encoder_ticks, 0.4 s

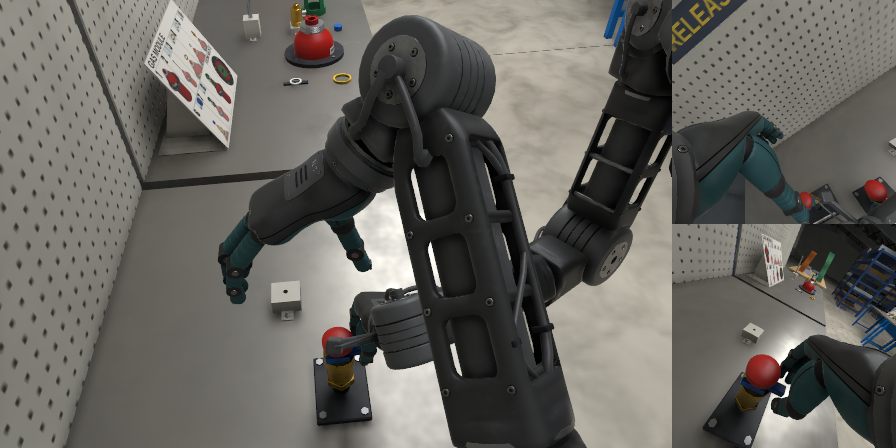R joints 6 -9 -30 98 -46 -116 107, 439 -120 990, 14 -2 -99, -2 -100 2, 29, tips 15 25 124, 24 69 125, 7 68 125, -10 40 66. L joints 63 10 -51 108 29 -115 60, 508 -12 1299, 0 0 -100, -100 0 0, 96, tips 15 12 123, 21 -106 124, 4 -106 125, -13 -107 122. Torso joints 545. Base. Camera 486 322 1669, -3 -73 -69, -100 8 -5
2115,1946,1709,3158,1527,733,3270,29,15,25,124,24,69,125,7,68,125,-10,40,66,2762,2160,1466,3282,2375,738,2729,96,15,12,123,21,-106,124,4,-106,125,-13,-107,122,545,0,0,2048

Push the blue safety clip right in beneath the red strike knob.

2100,1942,1712,3190,1506,736,3232,29,15,25,124,24,68,125,7,69,125,-10,40,65,2763,2160,1466,3282,2376,737,2729,96,15,12,123,21,-106,124,4,-106,125,-13,-107,122,544,0,0,2048
